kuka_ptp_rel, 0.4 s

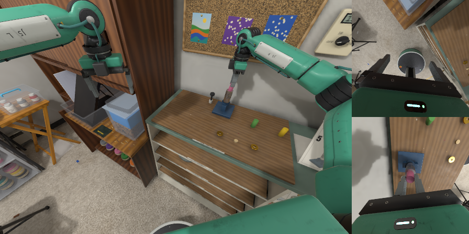R joints 99 52 -85 74 -88 103 -41, 673 -437 1059, 0 0 -100, -89 46 0, 22. L joints 117 31 -95 95 -67 97 -116, 570 121 1139, 0 0 -100, 0 -100 0, 110. Torso joints 580. Base. Camera 138 -18 1377, 72 -15 -68, -20 -98 0

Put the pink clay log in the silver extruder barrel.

R: PTP_REL {A1 -0.91, A2 0.30, A3 -0.12, A4 0.51, A5 -0.24, A6 -0.96, A7 0.14}
R: GRIP(19.3)
